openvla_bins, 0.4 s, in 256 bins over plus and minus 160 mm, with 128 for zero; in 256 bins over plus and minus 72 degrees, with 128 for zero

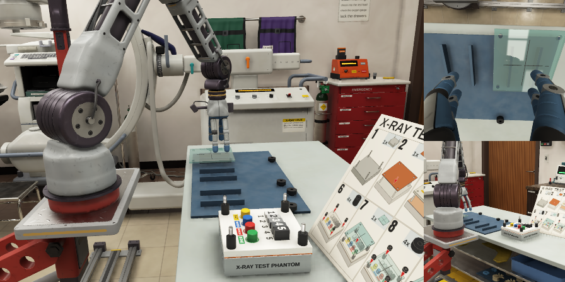R 23 5 1168, 3 97 25, -10 -25 96, 126, tips 19 -71 147, 18 73 147, -18 72 147, -18 -73 147. Base. Camera 405, -3 -96 -26

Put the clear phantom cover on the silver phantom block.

111 125 178 128 131 129 255 128 125 128 128 128 128 128 128 128 128 128 128 128 128 128
